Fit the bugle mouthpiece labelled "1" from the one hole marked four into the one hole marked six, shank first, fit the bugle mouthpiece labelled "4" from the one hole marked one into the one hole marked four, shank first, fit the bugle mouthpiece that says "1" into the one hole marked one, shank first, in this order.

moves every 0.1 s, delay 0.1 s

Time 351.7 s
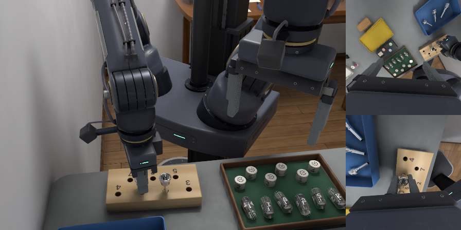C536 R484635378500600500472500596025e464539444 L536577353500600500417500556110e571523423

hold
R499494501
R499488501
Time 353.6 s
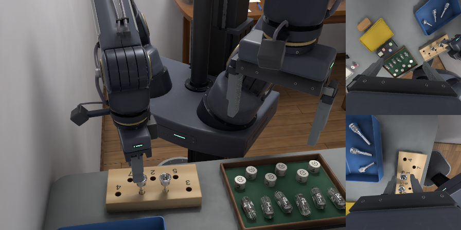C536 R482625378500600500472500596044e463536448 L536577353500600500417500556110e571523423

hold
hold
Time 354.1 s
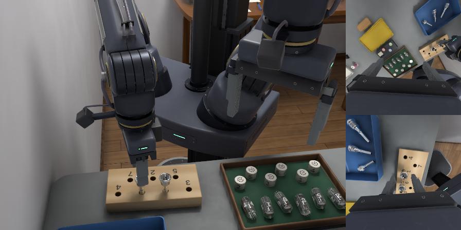C536 R484627377500600500472500596044e464537447 L536577353500600500417500556110e571523423

R500509503
R500514503
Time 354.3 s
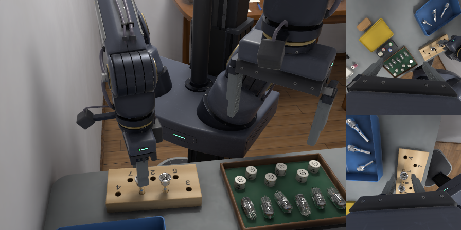C536 R484628378500600500472500596044e464537447 L536577353500600500417500556110e571523423

R500517502
R500514501
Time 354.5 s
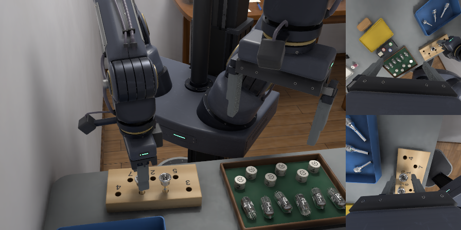C536 R484631378500600500472500596044e464538446 L536577353500600500417500556110e571523423

R499509501
R499504501
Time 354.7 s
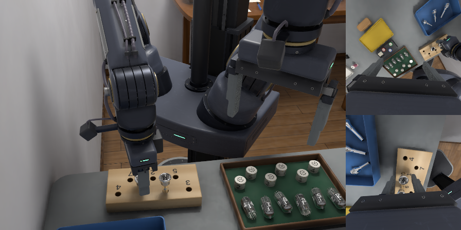C536 R484634378500600500472500596044e465539445 L536577353500600500417500556110e571523423

hold
hold
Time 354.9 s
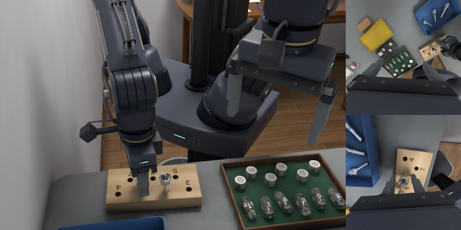C536 R484635378500600500472500596044e465539444 L536577353500600500417500556110e571523423

R500499501500500500468
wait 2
R500499502
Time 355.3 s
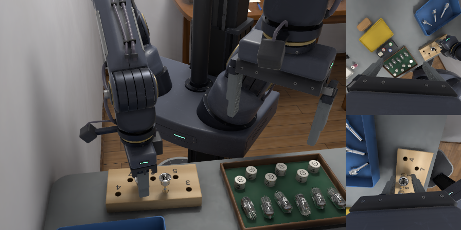C536 R484635378500600500472500596044e465539444 L536577353500600500417500556110e571523423

hold
hold
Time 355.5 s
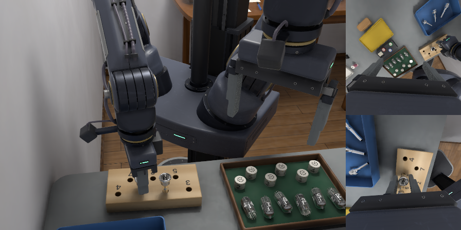C536 R484635378500600500472500596026e465539444 L536577353500600500417500556110e571523423

hold
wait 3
R500494501
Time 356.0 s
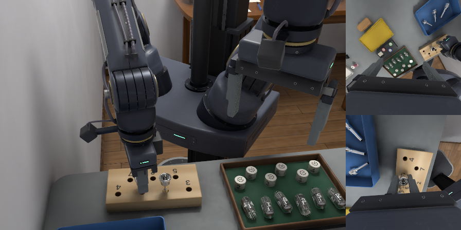C536 R484635378500600500472500596025e465539444 L536577353500600500417500556110e571523423

R500488501
R499480501
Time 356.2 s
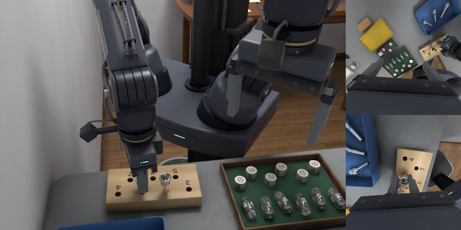C536 R484634378500600500472500596025e465539445 L536577353500600500417500556110e571523423

R496475501
R487476500
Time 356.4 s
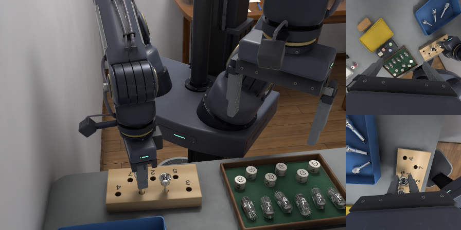C536 R484629378500600500472500596025e464537447 L536577353500600500417500556110e571523423

R477483499
R473494498
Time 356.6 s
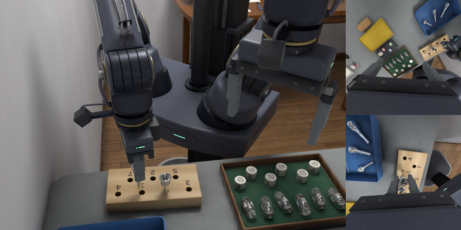C536 R482625378500600500472500596025e463536448 L536577353500600500417500556110e571523423

R477503498
R485508499
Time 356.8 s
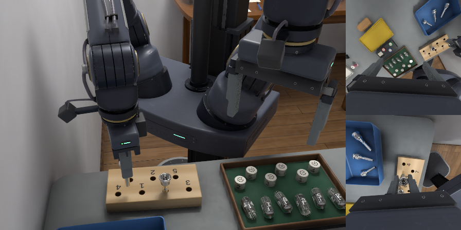C536 R476624377500600500472500596025e460536448 L536577353500600500417500556110e571523423

R494509501
R498506501
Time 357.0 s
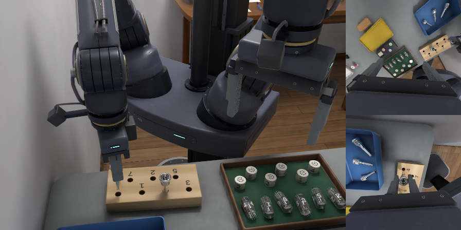C536 R472626377500600500472500596025e458537448 L536577353500600500417500556110e571523423

hold
hold
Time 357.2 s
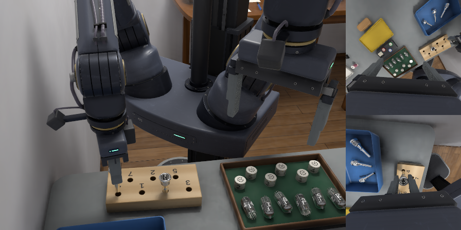C536 R471627377500600500472500596025e458537447 L536577353500600500417500556110e571523423

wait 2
R500501502
R500503502
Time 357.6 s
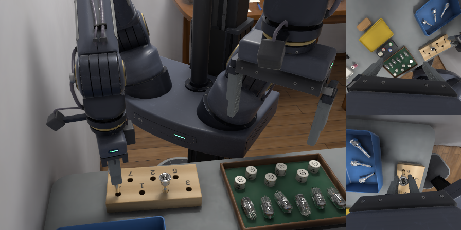C536 R471627377500600500472500596025e458537447 L536577353500600500417500556110e571523423

R500506502
R500508501
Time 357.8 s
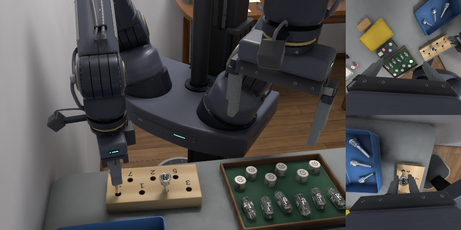C536 R471628377500600500472500596025e458537447 L536577353500600500417500556110e571523423

R500509501
R500511501
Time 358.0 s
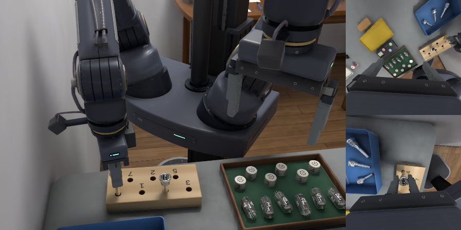C536 R472630377500600500472500596025e458538446 L536577353500600500417500556110e571523423

R499510501
R499509501
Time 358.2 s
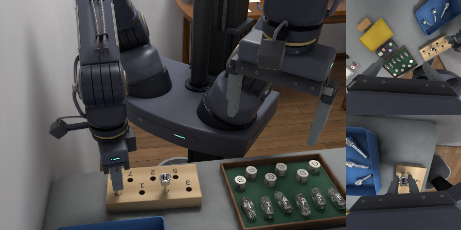C536 R472633377500600500472500596025e459539446 L536577353500600500417500556110e571523423

hold
R500501501
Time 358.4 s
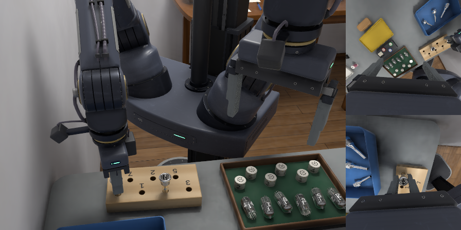C536 R471635377500600500472500596025e459539445 L536577353500600500417500556110e571523423

hold
hold
R500500501499500500519
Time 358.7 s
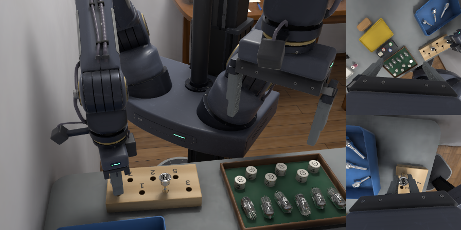C536 R471635377500600500472500596025e459539445 L536577353500600500417500556110e571523423

hold
hold
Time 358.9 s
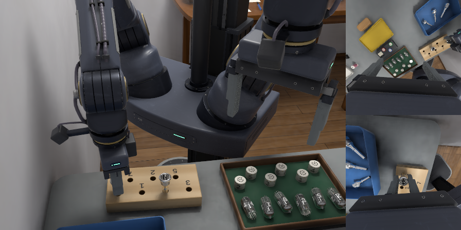C536 R471635377500600500472500596025e459539445 L536577353500600500417500556110e571523423

hold
hold
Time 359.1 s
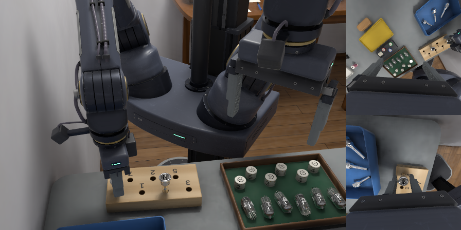C536 R472635377500600500472500596041e459539445 L536577353500600500417500556110e571523423

hold
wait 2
R500494502
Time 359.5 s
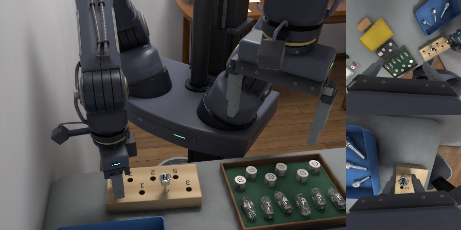C536 R472635377500600500472500596044e459539445 L536577353500600500417500556110e571523423

R500488502
R501481501
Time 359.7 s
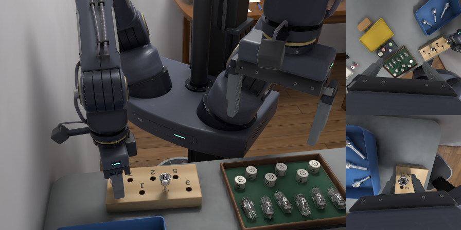C536 R472635377500600500472500596044e459539445 L536577353500600500417500556110e571523423

R505476501
R517477503
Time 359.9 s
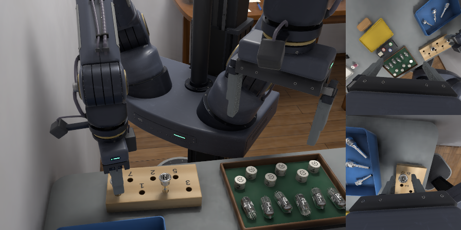C536 R472631377500600500472500596044e459538447 L536577353500600500417500556110e571523423

R529483504
R537489505
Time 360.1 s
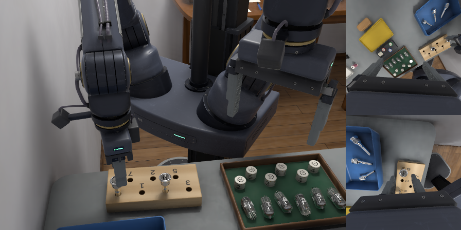C536 R475626377500600500472500596044e460536448 L536577353500600500417500556110e571523423

R540495505
R534500504
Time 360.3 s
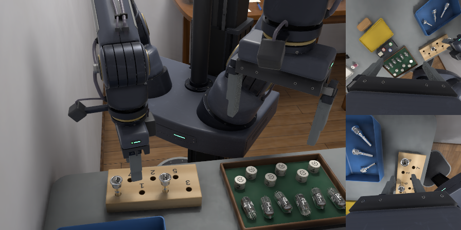C536 R483623378500600500472500596044e464536449 L536577353500600500417500556110e571523423

R528504504
R517507503
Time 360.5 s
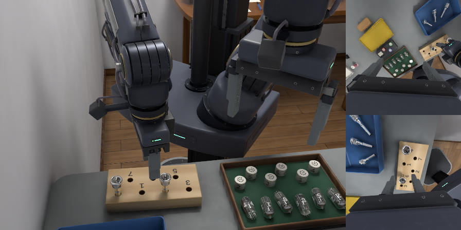C536 R491623378500600500472500596044e468536448 L536577353500600500417500556110e571523423

R509507502
R503505502
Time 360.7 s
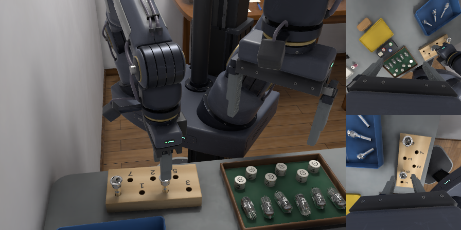C536 R496625379500600500472500596044e471537447 L536577353500600500417500556110e571523423

hold
R500500501
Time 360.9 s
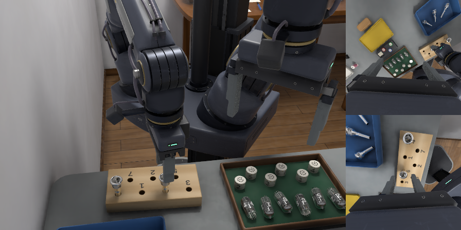C536 R496626379500600500472500596044e471537447 L536577353500600500417500556110e571523423

hold
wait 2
R499503501
